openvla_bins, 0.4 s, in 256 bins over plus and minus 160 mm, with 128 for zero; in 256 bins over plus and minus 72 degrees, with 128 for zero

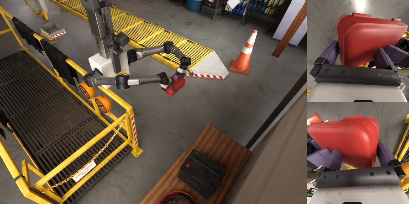R 136 -138 1630, 33 31 89, -60 80 -5, 94. L 229 -214 1693, -32 84 43, -60 17 -78, 94. Base. Camera 1363, -1 -65 -76

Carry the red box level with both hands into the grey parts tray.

128 128 128 128 128 128 255 128 128 128 128 128 128 254 22 127 128
